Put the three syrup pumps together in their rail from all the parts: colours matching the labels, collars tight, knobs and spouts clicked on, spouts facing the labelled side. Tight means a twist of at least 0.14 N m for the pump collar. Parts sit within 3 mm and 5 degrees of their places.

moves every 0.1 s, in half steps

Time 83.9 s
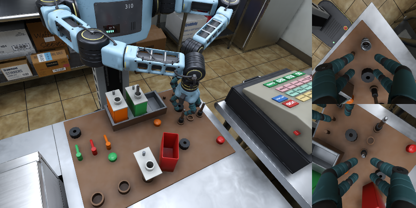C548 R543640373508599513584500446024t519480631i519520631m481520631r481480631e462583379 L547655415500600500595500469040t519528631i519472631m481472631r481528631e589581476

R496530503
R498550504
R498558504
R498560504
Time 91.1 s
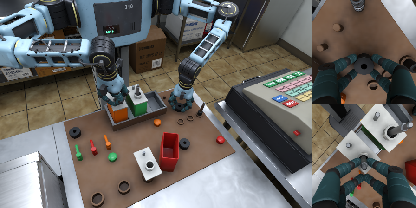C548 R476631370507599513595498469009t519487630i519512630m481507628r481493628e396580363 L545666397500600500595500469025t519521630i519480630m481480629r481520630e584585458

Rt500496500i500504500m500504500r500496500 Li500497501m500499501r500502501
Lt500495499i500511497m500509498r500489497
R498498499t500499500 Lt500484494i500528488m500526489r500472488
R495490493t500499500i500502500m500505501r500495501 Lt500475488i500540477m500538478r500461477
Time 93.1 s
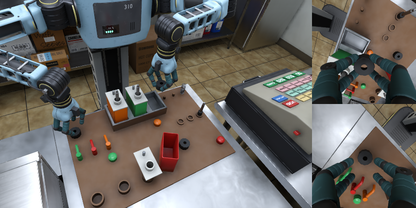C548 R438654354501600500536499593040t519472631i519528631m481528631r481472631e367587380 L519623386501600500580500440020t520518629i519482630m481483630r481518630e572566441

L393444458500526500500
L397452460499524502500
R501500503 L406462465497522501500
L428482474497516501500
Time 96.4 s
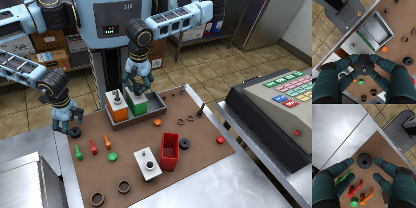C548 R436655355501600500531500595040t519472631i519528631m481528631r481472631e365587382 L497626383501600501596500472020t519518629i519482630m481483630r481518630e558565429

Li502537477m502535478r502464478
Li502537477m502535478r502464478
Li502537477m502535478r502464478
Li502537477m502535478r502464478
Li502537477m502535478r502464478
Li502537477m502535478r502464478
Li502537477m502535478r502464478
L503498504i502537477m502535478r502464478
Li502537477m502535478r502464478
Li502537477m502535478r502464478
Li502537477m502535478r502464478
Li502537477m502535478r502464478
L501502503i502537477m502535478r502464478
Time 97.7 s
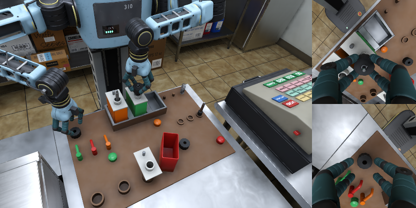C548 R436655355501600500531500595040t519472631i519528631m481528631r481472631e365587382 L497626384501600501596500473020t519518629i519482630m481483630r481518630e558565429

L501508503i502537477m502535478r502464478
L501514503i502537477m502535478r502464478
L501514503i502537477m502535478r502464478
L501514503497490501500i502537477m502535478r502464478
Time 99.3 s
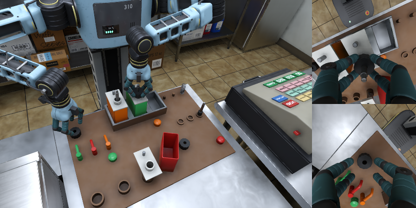C548 R436655355501600500531500595040t519472631i519528631m481528631r481472631e365587382 L497632384500600501600500506020t519518629i519482630m481483629r481518630e558565429

L501500503500604500500i502536477m502535478r502464478
L503500504500620500500i502537477m502535478r502464478
L504500502500628500500i502536477m502535478r502464478
L504500502500630500500i502536477m502535478r502464478
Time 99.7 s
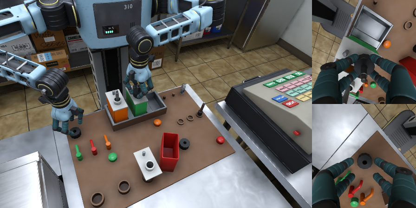C548 R436655355501600500531500595040t519472631i519528631m481528631r481472631e365587382 L497632384500600501576500436020t519518629i519482630m481483630r481518630e559568428

L502500501500630500500i502536477m502535478r502464478
L502500501500632500500i502536477m502535478r502464478
L502500501500632500500i502536477m502535478r502464478
L501500503500632500500i502537477m502535478r502464478
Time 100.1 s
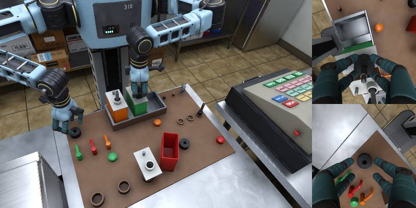C548 R436655355501600500531500595040t519472631i519528631m481528631r481472631e365587382 L497633384500600501508501400020t519518629i519482630m481483630r481518630e559571428

L502500501500630500500i502537477m502535478r502464478e501508498
L502500501500630500500i502537477m502535478r502464478
L502500501500632500500i502537477m502535478r502464478
L499500502500632500500i502537477m502535478r502464478
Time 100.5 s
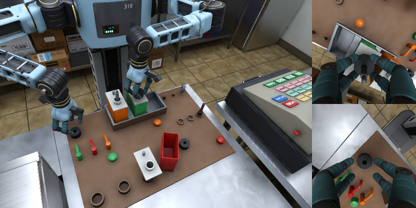C548 R436655355501600500531500595040t519472631i519528631m481528631r481472631e365587382 L497633383501600501444501417020t519518629i519482630m481483630r481518630e559573428

L499500502500632500500i502536477m502535478r502464478
L499500502500630500500i502537477m502535478r502464478
L499500502499632502500i502537477m502535478r502464478
L499500502499632502500i502537477m502535478r502464478
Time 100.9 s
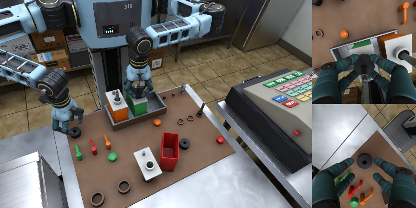C548 R436655355501600500531500595040t519472631i519528631m481528631r481472631e365587382 L497633383501600500400501492020t519518629i519482630m481483630r481518630e559575427

L501500503500632500500t499479491i502536477m502535478r502464478
L501500503500630500500i502536477m502535478r502464478
L500500504500630500500i502537477m502535478r502464478
L498500504502632501500i502537477m502535478r502464478
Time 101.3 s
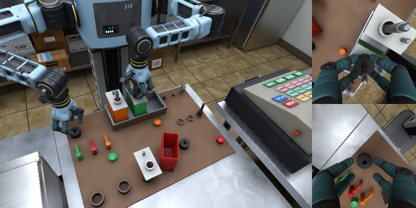C548 R436655355501600500531500595040t519472631i519528631m481528631r481472631e365587382 L497633383501600500423501564020t519518629i519482630m481483630r481518630e560577427

L498498504502632501500i502537477m502535478r502464478
L498498504500632500500i502537477m502535478r502464478
L500498504500632500500i502537477m502535478r502464478
L500500504500632500500i502537477m502535478r502464478
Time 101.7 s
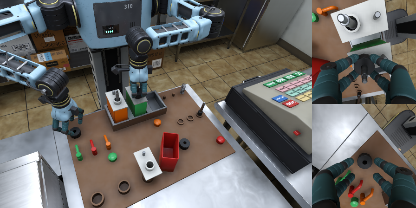C548 R436655355501600500531500595040t519472631i519528631m481528631r481472631e365587382 L497633383500600500482500598020t519518629i519482630m481483630r481518630e559578427

L500500504500630500500i502537477m502535478r502464478
L500498504500622500500i502537477m502535478r502464478
L501498503502608501500i502537477m502535478r502464478e498498499
L501498503500580500500i502537477m502535478r502464478
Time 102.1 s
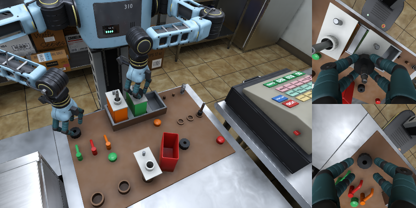C548 R436655355501600500531500595040t519472631i519528631m481528631r481472631e365587382 L497633384500600500558500581020t519518629i519482630m481483630r481518630e560579427

L501498503500546500500i502537477m502535478r502464478
Li502536477m502535478r502464478
Li502537476m502535477r502464478
Li502537476m502535477r502464478
Li502537477m502535478r502464478
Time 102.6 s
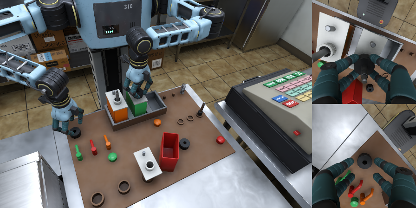C548 R436655355501600500531500595040t519472631i519528631m481528631r481472631e365587382 L497633384500600500569500573020t519518630i519483630m481483629r481518630e560579427

L500498504500502500500t499484494i502529484m502528485r502471485
Lt500494498i501511496m501510496r501490496
L503496504t500501500i500499500m500499500r500501500
L503494504t500503500i500497500m500497500r500503500
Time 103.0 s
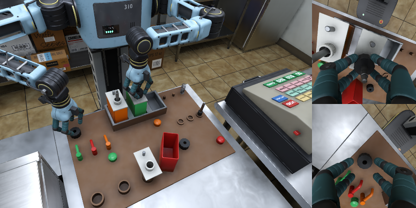C548 R436655355501600500531500595040t519472631i519528631m481528631r481472631e365587382 L497633384500600500569500572023t519520630i519481630m481482630r481520630e560579427

L503492504t500505500i500496500m500496500r500504500
L503490504t499507500i500493500m500492500r500507500
L504490502500494500500t499507501i500492501m500491501r500507501
L502492501500470500500t499504501i500495501r500505501
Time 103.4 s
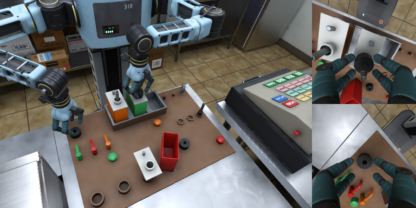C548 R436655355501600500531500595040t519472631i519528631m481528631r481472631e365587382 L497631384500600500568500574039t518528630i519473631m481473630r481527631e560578427

L502496501500440500500t500501501m500497501r500502501
L501498503500408500500
L501500503498386499500
L501500503498374499500m500501500
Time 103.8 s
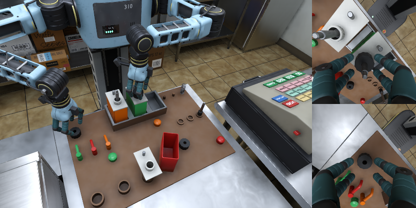C548 R436655355501600500531500595040t519472631i519528631m481528631r481472631e365587382 L497631383501600500519500598040t519528631i519472631m481471631r481528631e560577427

L500500504498368499500
L500498504500366500500
L501498503499366502500
L501498503499368502500
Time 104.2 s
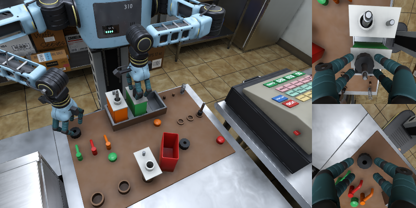C548 R436655355501600500531500595040t519472631i519528631m481528631r481472631e365587382 L497631384500600500443500582040t519528631i519472631m481472631r481528631e560576427

L503500504498368499500e499486502
L503500504498368499500
L501498503498366499500
L501498503500366500500
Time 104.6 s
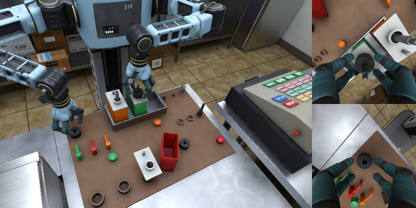C548 R436655355501600500531500595040t519472631i519528631m481528631r481472631e365587382 L497631384501600500401501517040t519528631i519472631m481472631r481528631e560574428

L501498503500366500500
L501500503500366500500
L501500503498368499500
L501500503498368499500
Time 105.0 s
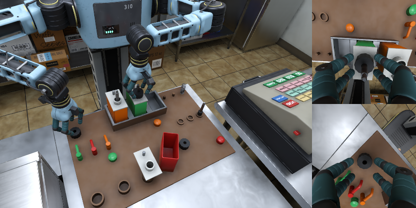C548 R436655355501600500531500595040t519472631i519528631m481528631r481472631e365587382 L497631384501600500419501441040t519528631i519472631m481472631r481528631e559573428

L501498503498368499500e496484500
L501498503500366500500
L501498503500366500500
L501500503500366500500
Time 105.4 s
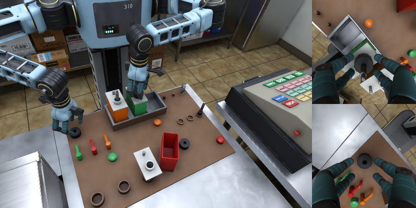C548 R436655355501600500531500595040t519472631i519528631m481528631r481472631e365587382 L497631384500600500485501401040t519528631i519472631m481472631r481528631e559570428

L501498503498366499500
L501498503498368499500
L500498504500368500500e495482502
L501500503500368500500
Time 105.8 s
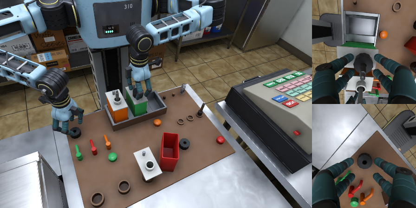C548 R436655355501600500531500595040t519472631i519528631m481528631r481472631e365587382 L497631384501600500560500420040t519528631i519472631m481472631r481528631e558568428

L501500503500366500500
L501498503498366499500
L501500503498368499500t500494500i500506500m500506500r500493500
L501502503499382502500t500497499i500505499m500504499r500495499
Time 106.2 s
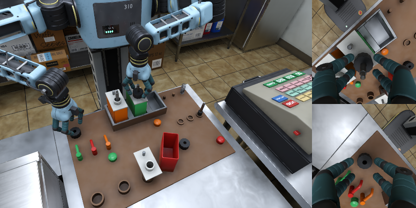C548 R436655355501600500531500595040t519472631i519528631m481528631r481472631e365587382 L497631384501600500598499478038t519527631i519473631m481473631r481527631e557564429

L501506503499402502500t500488496i500519494m500518495r500481494
L501508503499436502500t500495500i500505500m500504500r500495500
L501508503t500498501i500497501m500502501r500497501
Lt500496499i500509498m500508498r500491498
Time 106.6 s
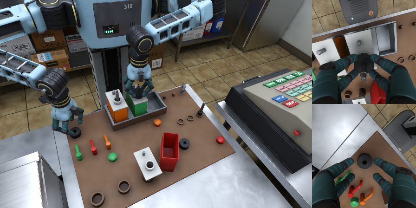C548 R436655355501600500531500595040t519472631i519528631m481528631r481472631e365587382 L497632384500600500597500523025t519520630i519479630m481480630r481518630e557563429

Lt500485494i500526489m500525489r500475489
Lt500476488i500538477m500537478r500464478
L501506503500506500500m500535479
L503506504500530500500i500535479m500533480r500465478
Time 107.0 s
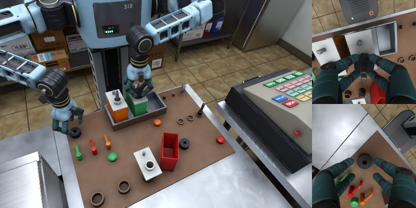C548 R436655355501600500531500595040t519472631i519528631m481528631r481472631e365587382 L497632383500600500598500522017t519517628i519483629m481485629r481516630e557563429

L503506504501560498500t499480490
L503506504503594499500
L503506504503618499500t499480491
L503506504500632500500e502516496
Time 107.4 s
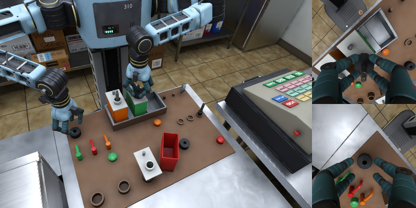C548 R436655355501600500531500595040t519472631i519528631m481528631r481472631e365587382 L497632383500600500595500468017t519516628i519483629m481485629r481516630e558565429

L503506504500636500500
L503506504500636500500
L503506504501638498500
L503506504501638498500
